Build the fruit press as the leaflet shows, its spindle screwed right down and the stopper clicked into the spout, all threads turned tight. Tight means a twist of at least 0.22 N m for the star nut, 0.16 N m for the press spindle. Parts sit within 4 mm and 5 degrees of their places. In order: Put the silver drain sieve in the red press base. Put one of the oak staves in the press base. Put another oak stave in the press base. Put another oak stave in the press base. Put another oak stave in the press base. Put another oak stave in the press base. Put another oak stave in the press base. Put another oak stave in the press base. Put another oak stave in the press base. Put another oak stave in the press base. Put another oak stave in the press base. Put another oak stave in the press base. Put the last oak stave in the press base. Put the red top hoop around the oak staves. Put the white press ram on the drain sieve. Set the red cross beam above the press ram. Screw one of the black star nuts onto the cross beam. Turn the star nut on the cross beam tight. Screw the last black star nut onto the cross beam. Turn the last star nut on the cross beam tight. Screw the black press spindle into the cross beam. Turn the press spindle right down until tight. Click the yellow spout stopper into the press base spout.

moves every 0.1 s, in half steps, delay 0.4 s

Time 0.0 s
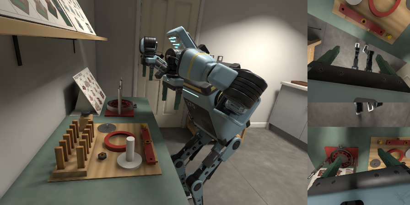C520 R493555511500600500538500408110e491525584 L524568430500600500461500592110e573530373

hold
R500496500e493506496 L500496500
R500484500e482516487 L500484500e489508497
R500472500e476514481 L500470500e483508497
R500460500499500501500e478504480 L500460500500500500500e486494500
R501448501e485490478 L501448501499500501500e489480503
R501442501e493474481 L501444501e491476505
R501450501501500501500e502464490 L501450501e494474505
R503460500e506462497 L500460500500500500500e498474504
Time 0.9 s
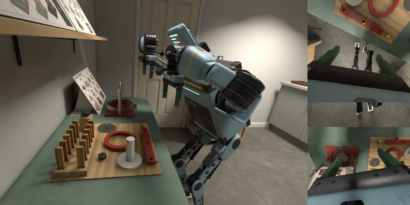C520 R493551510500600499538499408110e488527581 L525563430500600500461500592110e571530372

R501464499e506464500 L500464500e500476503
R500466500e504466502 L501466499e500474503
R500460500e508460503 L500460500e501468504
R500460500e508460503 L501460501e503468506
R501458501e510458502 L501458501499500501500e503468506
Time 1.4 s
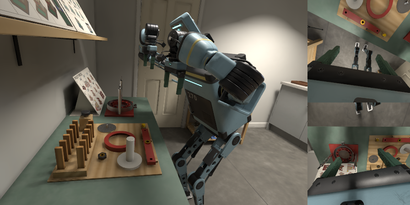C520 R494537511499600499538500408110e487520578 L525550430499600500461500592110e569524374

R500460500499500501500e511460503 L500460500e504468507
R500468500e508468500 L500470500e505474506
R499470499e508470500 L499470499501500499500e504478507
R497472497501500499500e513466502 L497472500e505480509
R497488497e513474505 L497488500501500499500e505488509
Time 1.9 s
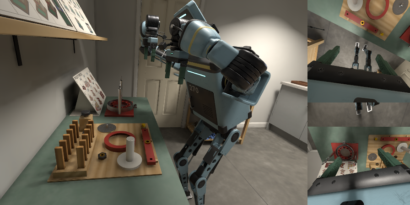C520 R494527511499600499538500408110e489509578 L525540430499600499461500592110e569515375

R496500498500500497500 L497502500500500497500e500502506
L499508499e496512501
L499502499
hold
R503496500
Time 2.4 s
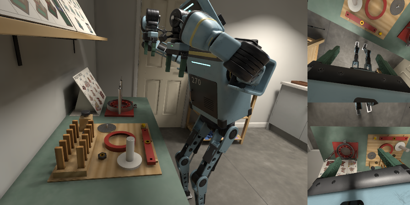C520 R493519510499600500538500408110e492500579 L525533430499600500461500592110e571509377

hold
B502503502
R500500500 B506507506
B511513511
B515518515
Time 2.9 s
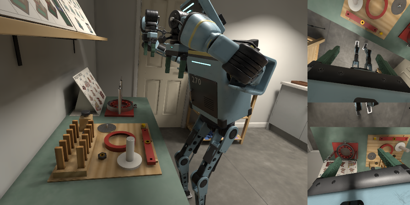C520 R493520510500600499538499408110e492500579 L525534430500600500461500592110e570511378

B518522519
B521525522
B524529525
B526532527
B527535529
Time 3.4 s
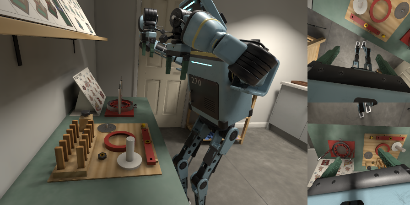C520 R490520499500600499542499409110e488501570 L525533420500600500457500590110e572511370

B529536531
B530537532
B530538532
B530538532
B529536531
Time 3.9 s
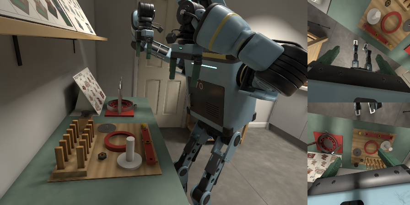C520 R486520466500600499551499414110e477501538 L528533391500600500448500586110e580511348

B527534529
B525532527
B523529525
B521525522
B518521518
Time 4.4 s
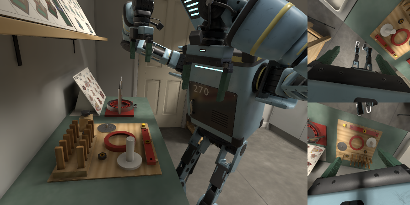C520 R485520427500600500561500421110e467500497 L537534357500600500438500579110e593511321

B514517515
B510512511
B506507506
B503503502
hold
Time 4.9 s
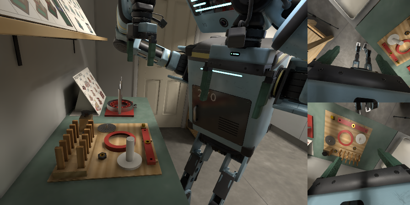C520 R488520399500600500567500426110e464500466 L545534334500600500432500573110e604511302

hold
hold
hold
hold
hold
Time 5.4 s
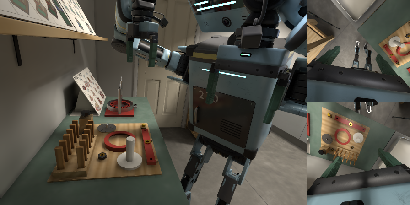C520 R488520395500600500568499427110e463500459 L546533331500600500431500572110e608511298

hold
R493504510500512500460e501490521
R484512524500530500460e502484542
R472538540500554500460e502484575
R460566554500576500460e503492596
R456576558500590500467e500516593
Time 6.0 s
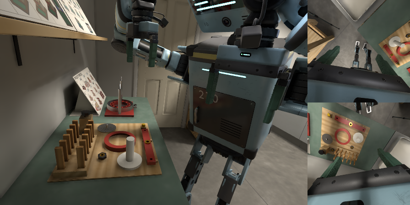C520 R488520395500600499568499427110e463500459 L546533331500600500431500572110e607511298

R457576557500596500500e499534581
R460570554500598500500
R463568551500600500500
R463566548500600500500
R465562547500600500500
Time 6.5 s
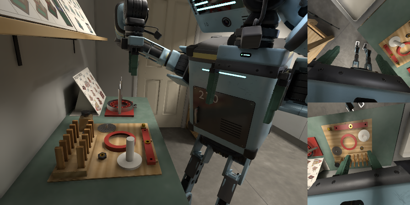C520 R480533406500600500519500402044e464499478 L546534331500600500431500572110e607511297

R466560546500600500500e514526553
R466560546500598500500
R466558543500598500500
R468560544500600500500
R466560546501600501500
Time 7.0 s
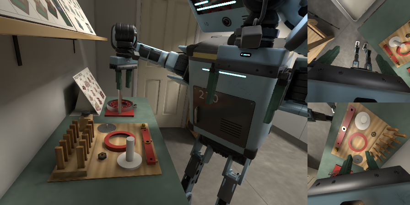C520 R470552420500600500431500427040e465510496 L546533331500600500431500572110e608511298

R466560546501598501500
R465560544500598500500
R465562544500600500500
R463566548500600500500
R462568550500600500500
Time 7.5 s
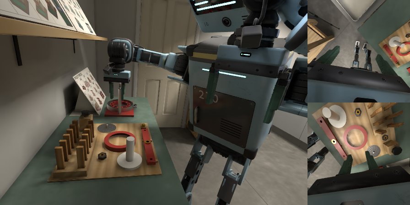C520 R461567432500600500400500504040e470518509 L546533331500600500431500572110e608511298

R460570554500600500500
R459574555500598500500
R457582557500596500500
R459588553501588501500
R474578533501560501500
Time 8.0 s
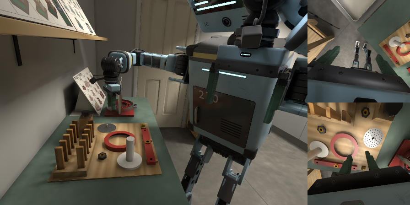C520 R451586446501600500453500588040e475525519 L546533331500600500431500572110e608511298

R490560512500528500500
R499530501499510501500
hold
R500500500
hold
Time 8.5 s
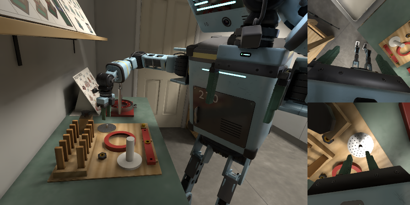C520 R441606460501600501528499596040e478528522 L546533331500600500431500572110e608511298

R500504500
R500520506
R501538510
R503546509501500501500
R500542503
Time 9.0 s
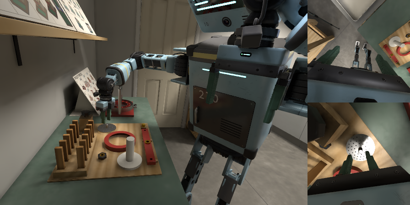C520 R441612460500600500535500594040e478529521 L546533331500600500431500572110e608511298

R500526500
hold
R500500500
hold
R500500500500500500460
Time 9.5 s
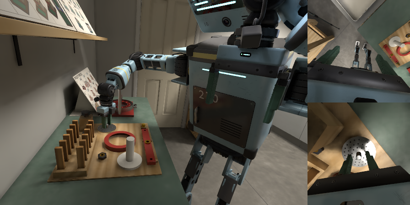C520 R441621462499600501535500594040e476530520 L546533331500600500431500572110e607511298

hold
hold
hold
R500496500
R501478501
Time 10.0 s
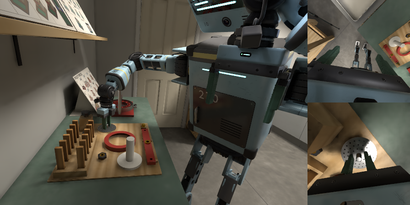C520 R441623462499600501535500594031e476530519 L546533331500600500431500572110e607511298

R501456507
R510442531
R517434556
R501424571
R478418579
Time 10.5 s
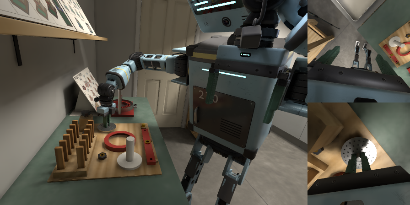C520 R441619462499600500535500594015e477530520 L546533331500600500431500572110e607511298

R457414577
R446416573e522504518
R441424580e518506513
R446440595500502500500e517502512
R456462608e517500512
